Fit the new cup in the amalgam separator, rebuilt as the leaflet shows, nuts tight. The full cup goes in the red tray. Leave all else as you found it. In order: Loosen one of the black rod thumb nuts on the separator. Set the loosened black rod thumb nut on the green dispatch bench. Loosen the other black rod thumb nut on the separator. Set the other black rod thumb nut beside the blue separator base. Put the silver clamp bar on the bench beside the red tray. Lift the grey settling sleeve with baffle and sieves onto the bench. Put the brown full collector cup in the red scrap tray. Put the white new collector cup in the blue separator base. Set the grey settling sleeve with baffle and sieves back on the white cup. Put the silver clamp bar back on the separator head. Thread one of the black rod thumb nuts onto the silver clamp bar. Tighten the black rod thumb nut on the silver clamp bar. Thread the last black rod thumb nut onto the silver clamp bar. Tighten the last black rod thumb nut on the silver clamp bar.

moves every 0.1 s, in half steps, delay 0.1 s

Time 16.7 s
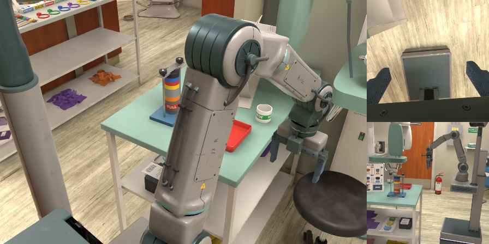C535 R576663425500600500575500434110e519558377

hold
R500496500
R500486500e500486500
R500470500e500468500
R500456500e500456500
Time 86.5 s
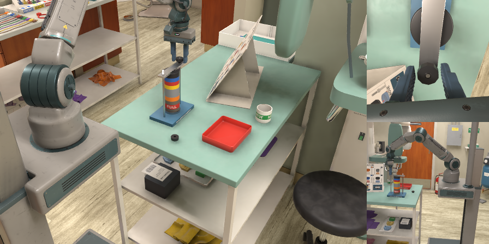C535 R499653570500600500415500552027e429560531

hold
R500500500500492500500
R500500500500454500500
R500500500500412500500
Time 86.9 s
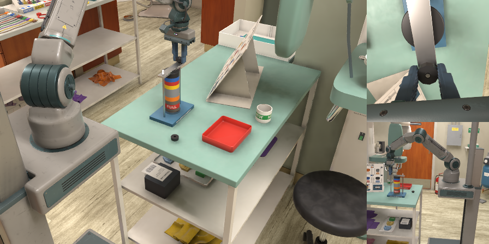C535 R499653570500600500414500551027e430559530

R500500500500392500500
R500500500500388500500e520482481
R500500500500388500500
R500500500500386500500
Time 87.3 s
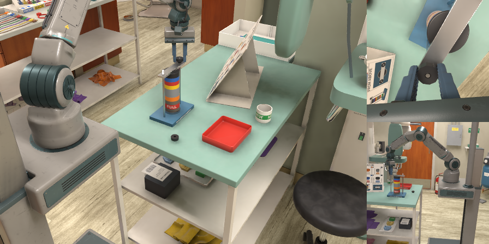C535 R499653570500600500403500476027e435555526

R500500500500386500500
R500500500500388500500
R500500500500388500500
R500500500498388501500
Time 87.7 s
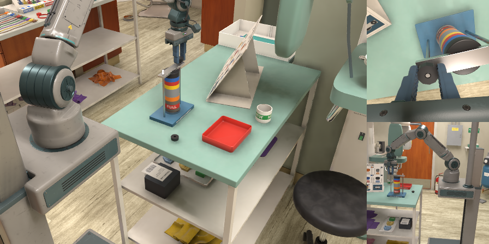C535 R499653570500600500452500412027e440552521

R500498500498388501500
R500498500498388501500
R500498500498386501500
R500498500498386501500
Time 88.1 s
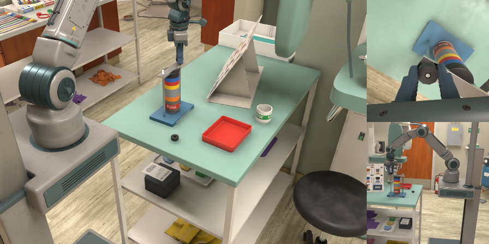C535 R499653570500600500533500405027e446550516

R500498500500388500500
R500498500500388500500
R500498500500388500500
R500498500500388500500
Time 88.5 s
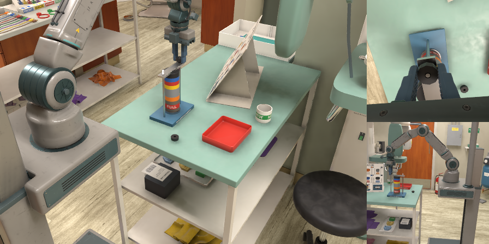C535 R499653570500600500592500460027e452549511

R500498500499388498500
R500498500500388500500e520500485
R500498500500388500500
R500498500499386498500
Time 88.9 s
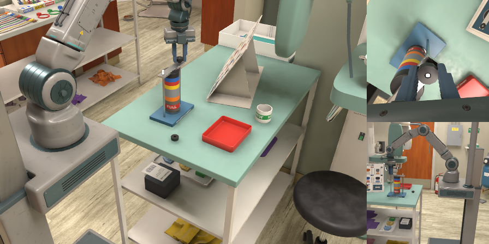C535 R499653570500600500592500540027e457549508

R500498500500386500500
R500498500500388500500
R500498500499388498500
R500498500500388500500
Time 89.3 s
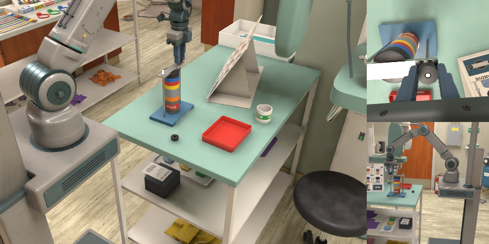C535 R499653570500600500532500595027e463550504

R500498500500388500500
R500498500500394500500
R502498499500432500500
hold
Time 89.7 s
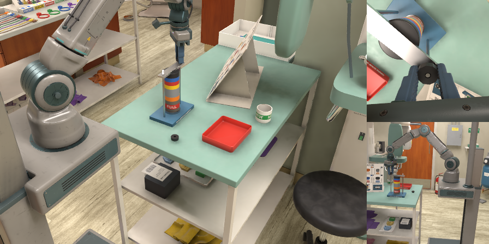C535 R499653570500600500457500590027e468551500

hold
hold
R500498500499546498511
R500498500499592498500
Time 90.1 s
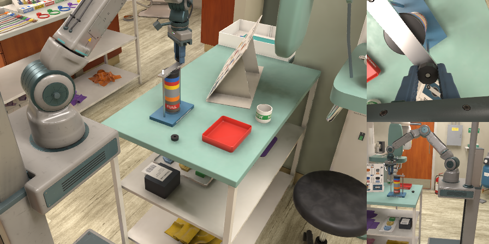C535 R499653570500600500456500590027e467551501

R500498500500610500500
R500500500500612500500
R500500500500612500500
R500500500500612500500
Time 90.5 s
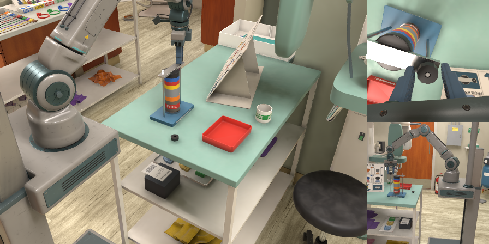C535 R500653570500600500534500594038e462550505

R499500498500612500500
R500500500500610500500
R498500501500610500500
R500500500500612500500
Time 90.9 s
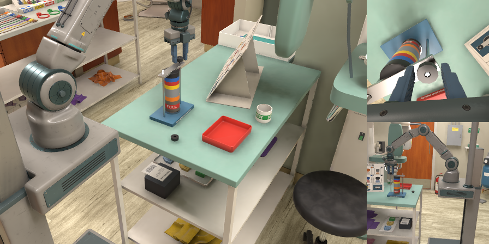C535 R499653570500600500592500540038e456549509

R500500500500612500500
R500500500500610500500
R500500500500610500500
R499500498500612500500
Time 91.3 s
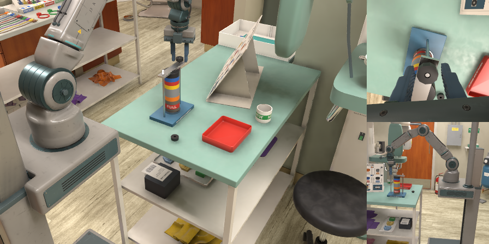C535 R499653571500600500592500460038e451549513

R500500500500612500500e469506524
R500500500500612500500
R500500500500610500500
R500500500500610500500
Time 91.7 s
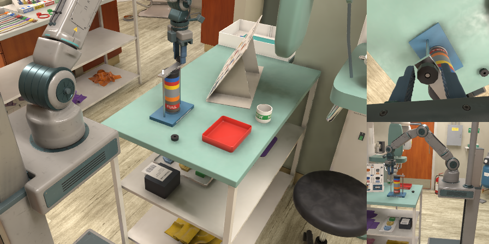C535 R499653571500600500533500406038e445551517

R500500500500612500500
R500500500500612500500
R499500498500612500500
R499500498500604500480
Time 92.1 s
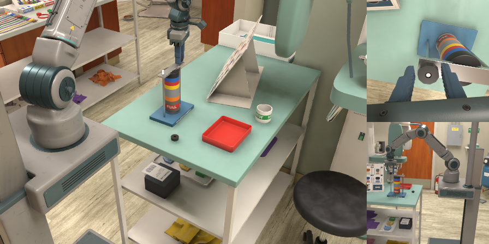C535 R499653570499600500454500411038e439552522

R500500500499566498500
hold
hold
R500500500500492500500
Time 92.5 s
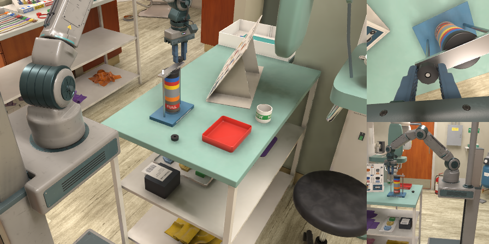C535 R499653570500600500423500436028e437553523

R500500500500454500500
R500500500500410500500
R500500500500390500500
R500500500500386500500
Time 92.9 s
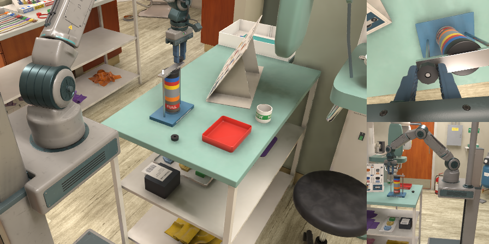C535 R499653570500600500457500410028e441552520

R500500500500386500500
R500500500500386500500
R500500500500386500500
R500502500500386500500e523496483
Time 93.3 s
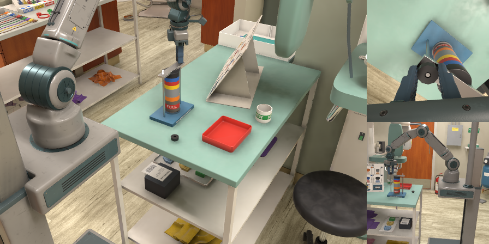C535 R499653570500600500538500408028e447550515

R500502500500386500500
R500502500498386501500
R500502500498386501500
R500502500500386500500
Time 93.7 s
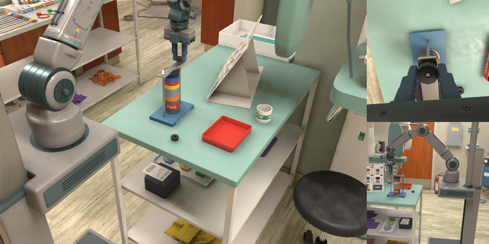C535 R499653570500600500594500467028e452549511

R500502500500386500500
R502502499500386500500
R502502499500386500500
R502502499500386500500
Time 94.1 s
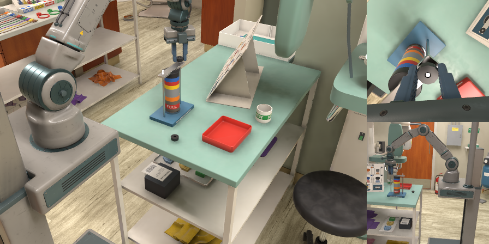C535 R499653570500600500592500538028e457549508

R502502499500386500500
R502502499499386498500
R502502499499386498500
R500502500500386500500
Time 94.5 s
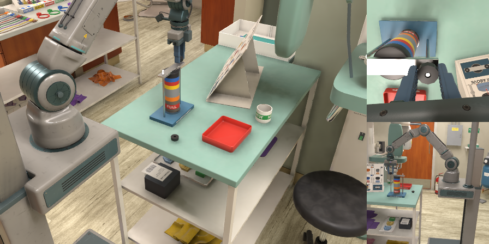C535 R499653570500600500523500597028e464550503

R500500500498386501500
R502498499500394500500
R500496500500432500500
hold
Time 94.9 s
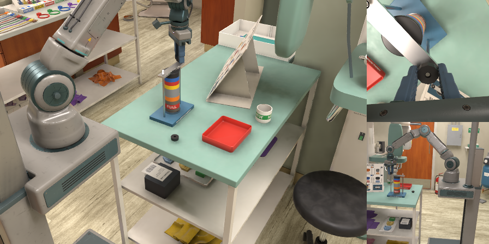C535 R499653570500600500448500585028e469552499

R501500502500496500500
hold
R502500499
R502498499
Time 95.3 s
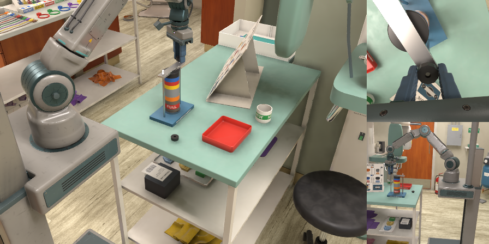C535 R499652570500600500444500583028e469552499

R500488500
R500478500
R498470501500502500500
R492470501500508500500
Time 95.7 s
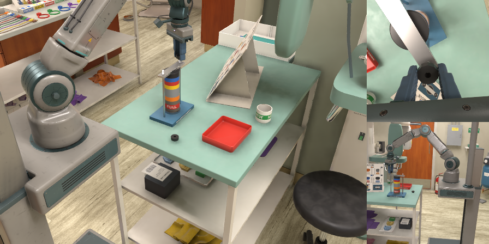C535 R499648570500600500444500583028e468550498

R476482504500526500500
R457496506500546500500
R436512508500566500500e452478521
R422522505500582500500
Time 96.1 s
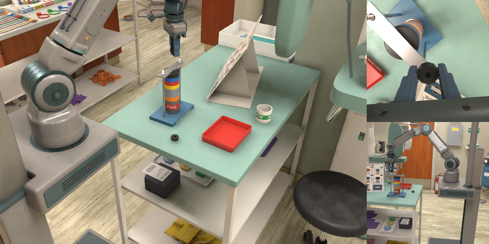C535 R491647571500600500473500596028e462546500

R416534497500590500500
R419546485500592500500
R426560471500590500500
R431566462500588500500
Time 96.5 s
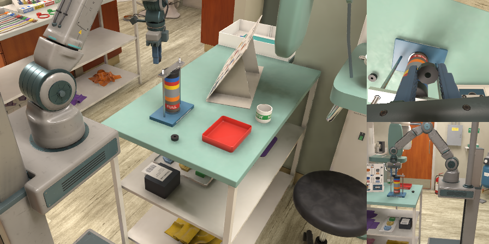C535 R474657568500600500538500593028e451543504

R437572455500586500500
R442572451500584500500
R446574451500584500500
R449574452501588502500
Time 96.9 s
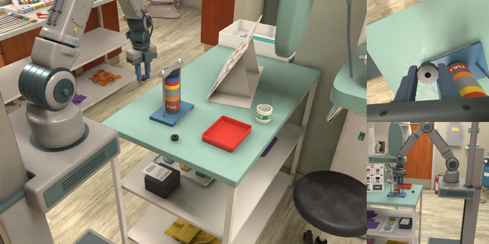C535 R462672558501600500585500553028e443543509

R457572455501592502500
R466568460500592500500
R472564466500590500500
R480562474500584500500
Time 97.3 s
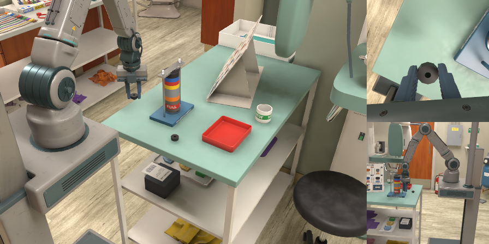C535 R454685550500600500600500497028e439546516

R488562481500564500500
R494564487500542500500
R495556493501522502500
R497544499
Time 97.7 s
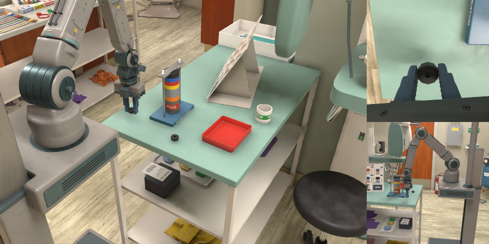C535 R452699547500600500590500456028e438555524

R500530500500500500500
R500522500
R499512498
R499504498500500500515
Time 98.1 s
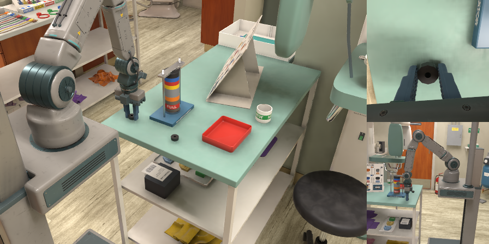C535 R452705547500600500589500455028e442561529

hold
hold
hold
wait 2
R501486502
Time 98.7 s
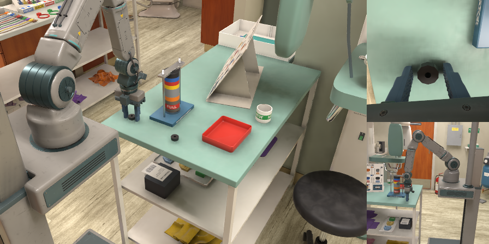C535 R452705546500600500589500455043e442561529

R501470502
R503444501502500499500
R507420501504500498504
R512402503504500498500
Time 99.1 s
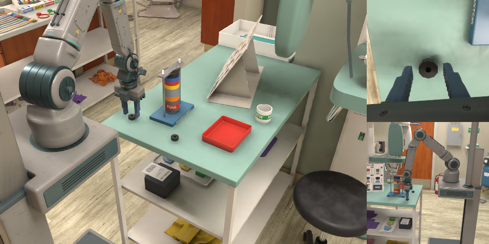C535 R452699547500600500589500455043e439556525

R516394506506502498500
R520392507507502497500e456432428
R525392507507502495500e458440427
R528394505505502496500
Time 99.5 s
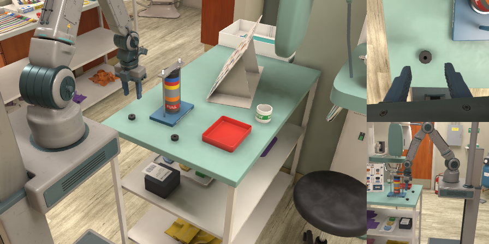C535 R455677548502600505589500454047e432541511

R537396504505504496500
R546400500506504498500
R554404499504502498500
R569416499500504500500
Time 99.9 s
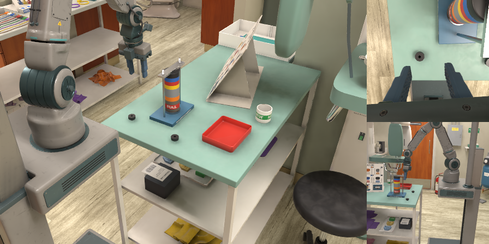C535 R464652549505599510588500452047e427530492

R580430503494504502500
R586452507489504505500
R582472513488504507500
R562490513490504507500
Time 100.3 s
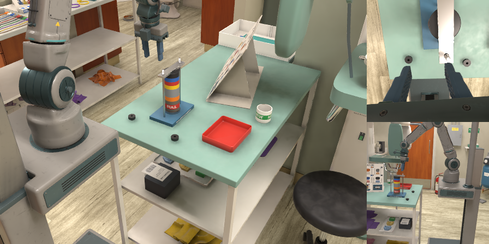C535 R481639550503600505586500450047e432531494

R539498509491502504500
R517500504
hold
hold
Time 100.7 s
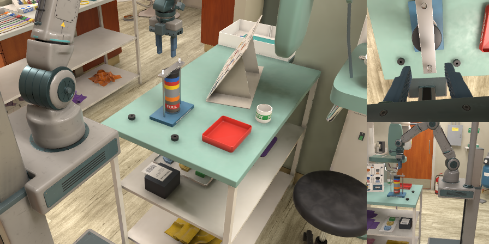C535 R488638552500600500586500449047e436534498

hold
R502508504
R505518507
R510534513501502502500
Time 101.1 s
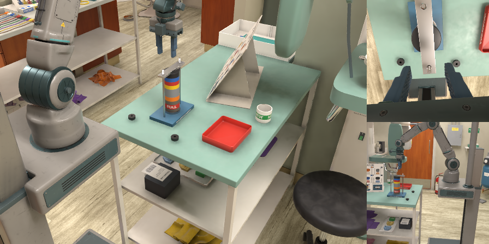C535 R488639552500600500586500449047e436535499

R512546519
R512552519
R509550516
R506544508
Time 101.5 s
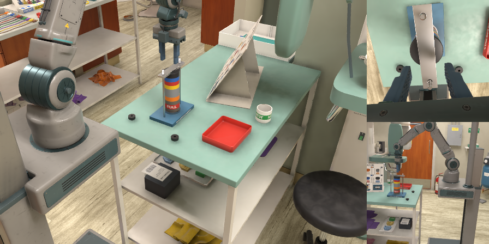C535 R491649556499600500585501448047e441540506

R503536503
R500524500
R497516499
hold
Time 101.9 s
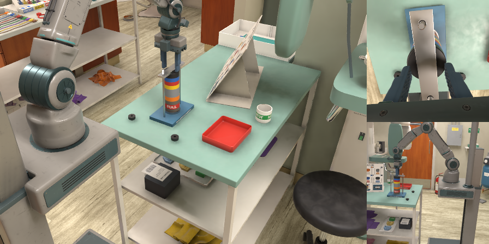C535 R491656556499600500585501448047e442542508

R500502500
hold
R500500500500500500467
hold
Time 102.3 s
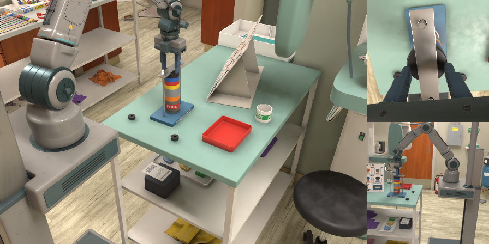C535 R491656556499600500585501448045e442542508

hold
hold
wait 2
R500488500
R500474500499500498500
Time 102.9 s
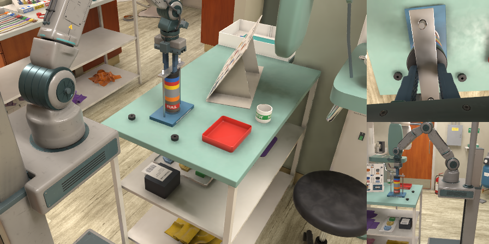C535 R491656556499600500585501448027e442542508

R502462499
R501456497
R508464488
R517478473
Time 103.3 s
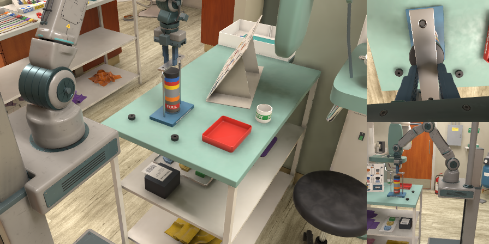C535 R491648556500600500585500448027e440539505

R531496452
R547510436
R558530432e532506493
R562550436e543520503
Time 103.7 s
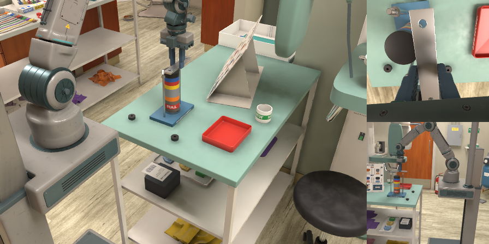C535 R501650544500600500585500448027e444538501

R562568447e554530509
R560578457e561540515
R550586474500498500500e562548523
R537596491e560556529
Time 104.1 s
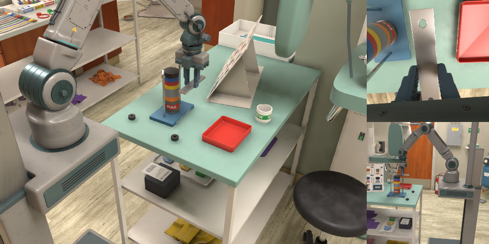C535 R513666535500600500585500448027e457547505

R526602504e555562533
R516602513e547566534
R509596516e539564531
R506588515502500499500e535560526
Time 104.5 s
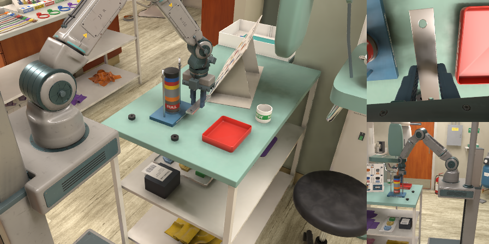C535 R517687537500600499586500448027e468561512

R504578509
R502568504
R500550500
R500532500
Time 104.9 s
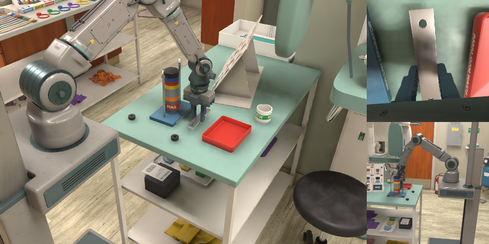C535 R518701538500600500586500448027e472569515

R500522500
R500516500
hold
R500502500500500500519
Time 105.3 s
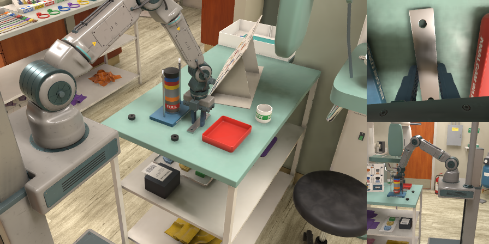C535 R518706538500600500586500449027e475573516

hold
hold
hold
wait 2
R500486500
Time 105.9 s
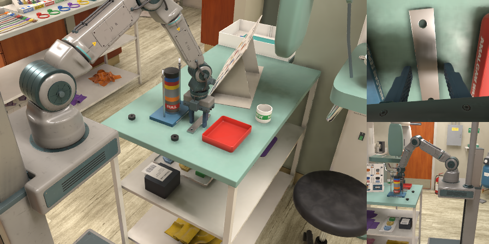C535 R518706538500600500586500448046e475574516

R499470498500502500500
R496442495501508497500
R494418492503518497530
R494400485507532495500
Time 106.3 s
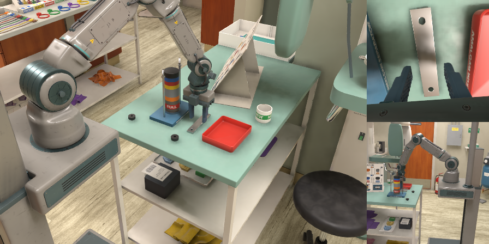C535 R517694537501600501582499443064e470565513

R492394482508542494500
R491392480508546492500
R487392480508548492500
R477396486507548491500
